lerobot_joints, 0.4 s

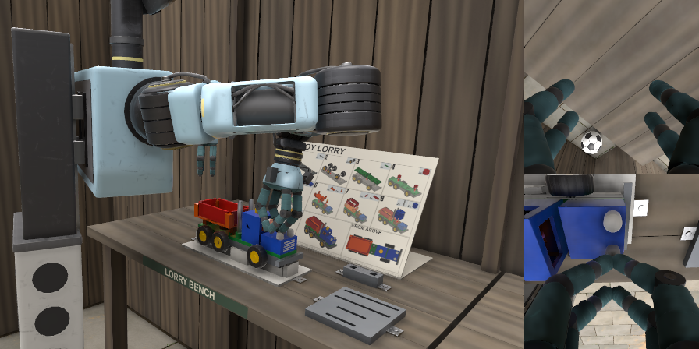R joints 102 52 -106 128 -78 86 -32, 320 -162 121, -19 -5 -98, 29 -96 0, 0, tips 18 -4 131, 19 7 131, -19 6 131, -19 -6 131. L joints 87 87 -82 128 -87 94 -73, 363 331 159, 0 -1 -100, -41 -91 1, 70, tips 18 43 131, 19 -43 131, -19 -43 131, -19 43 131. Torso joints 648. Base. Camera -141 -899 389, 49 85 -18, 87 -49 4
{"right_j1.pos": 101.9, "right_j2.pos": 51.8, "right_j3.pos": -106.0, "right_j4.pos": 128.4, "right_j5.pos": -78.3, "right_j6.pos": 86.1, "right_j7.pos": -32.3, "right_grip.pos": 0, "right_thumb_x.pos": 18.0, "right_thumb_y.pos": -4.4, "right_thumb_z.pos": 131.3, "right_index_x.pos": 18.6, "right_index_y.pos": 7.4, "right_index_z.pos": 131.4, "right_middle_x.pos": -18.6, "right_middle_y.pos": 6.3, "right_middle_z.pos": 130.9, "right_ring_x.pos": -18.6, "right_ring_y.pos": -5.6, "right_ring_z.pos": 130.9, "left_j1.pos": 87.3, "left_j2.pos": 86.7, "left_j3.pos": -82.5, "left_j4.pos": 127.6, "left_j5.pos": -87.0, "left_j6.pos": 93.8, "left_j7.pos": -73.3, "left_grip.pos": 62, "left_thumb_x.pos": 18.4, "left_thumb_y.pos": 43.1, "left_thumb_z.pos": 130.8, "left_index_x.pos": 18.6, "left_index_y.pos": -42.9, "left_index_z.pos": 131.1, "left_middle_x.pos": -18.6, "left_middle_y.pos": -42.7, "left_middle_z.pos": 131.2, "left_ring_x.pos": -18.6, "left_ring_y.pos": 43.1, "left_ring_z.pos": 131.1, "t1.pos": 648.0, "forward.pos": 0.0, "left.pos": 0.0, "turn_left.pos": 0.0}

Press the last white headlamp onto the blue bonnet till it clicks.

{"right_j1.pos": 103.4, "right_j2.pos": 52.1, "right_j3.pos": -104.2, "right_j4.pos": 128.3, "right_j5.pos": -75.3, "right_j6.pos": 88.4, "right_j7.pos": -32.6, "right_grip.pos": 0, "right_thumb_x.pos": 18.2, "right_thumb_y.pos": 2.6, "right_thumb_z.pos": 128.5, "right_index_x.pos": 18.6, "right_index_y.pos": -5.7, "right_index_z.pos": 126.1, "right_middle_x.pos": -18.6, "right_middle_y.pos": -3.3, "right_middle_z.pos": 126.4, "right_ring_x.pos": -18.6, "right_ring_y.pos": 4.4, "right_ring_z.pos": 126.4, "left_j1.pos": 87.4, "left_j2.pos": 86.8, "left_j3.pos": -82.4, "left_j4.pos": 127.7, "left_j5.pos": -86.9, "left_j6.pos": 93.8, "left_j7.pos": -73.2, "left_grip.pos": 63, "left_thumb_x.pos": 18.4, "left_thumb_y.pos": 43.2, "left_thumb_z.pos": 130.8, "left_index_x.pos": 18.6, "left_index_y.pos": -43.7, "left_index_z.pos": 131.0, "left_middle_x.pos": -18.6, "left_middle_y.pos": -43.6, "left_middle_z.pos": 131.1, "left_ring_x.pos": -18.6, "left_ring_y.pos": 44.3, "left_ring_z.pos": 131.1, "t1.pos": 648.4, "forward.pos": -0.1, "left.pos": -0.2, "turn_left.pos": 0.0}
